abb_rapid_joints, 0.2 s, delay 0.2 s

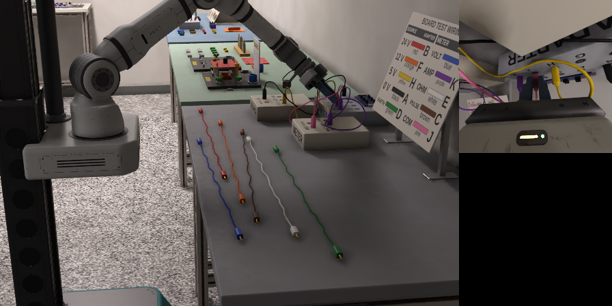R joints -26 53 75 -68 43 105, 795 203 74, 65 -38 -66, 50 86 0, 11. Torso joints 462. Base. Camera 218 -1826 590, 11 94 -32, 99 -12 -1
MoveAbsJ [-26.0,53.4,74.9,-67.6,42.7,105.1], vmax, fine, tool0;
g_MoveTo 11.3;
Set_torso [461.8];
Set_base [0.0,0.0,0.0];

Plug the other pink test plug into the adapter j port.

MoveAbsJ [-26.0,54.7,74.5,-67.2,42.2,105.2], vmax, fine, tool0;
g_MoveTo 0.3;
